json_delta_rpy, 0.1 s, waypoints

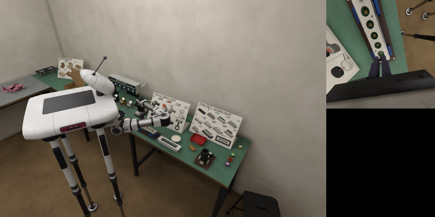R 509 242 112, 0 -1 -100, -92 -39 0, 8. Base. Camera 99 -1138 1247, 34 75 -57, 91 -42 0

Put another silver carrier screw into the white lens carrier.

{"arm": {"position": {"x": -20.6, "y": 27.1, "z": -8.0}, "rotation": {"roll": 0.1, "pitch": 0.3, "yaw": 5.1}, "grip": 0.00}, "base": {"forward": -0.1, "left": 0.1, "turn_left": 0.0}}
